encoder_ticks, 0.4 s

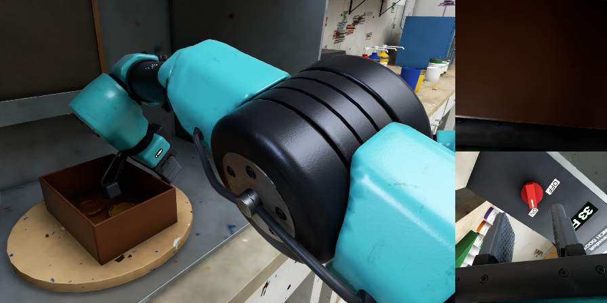R joints 3 23 141 -15 -58 30, 575 -271 102, 95 25 -20, -4 71 71, 46. L joints -10 67 34 17 75 -81, 839 57 61, 3 -60 -80, 100 5 0, 18. Camera 369 362 346, 64 -65 -40, -71 -71 2
2081,2309,3649,1883,1385,2392,46,1934,2812,2436,2243,2898,1122,18

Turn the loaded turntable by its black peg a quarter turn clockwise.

2081,2309,3649,1883,1385,2392,46,1935,2808,2441,2242,2893,1126,29
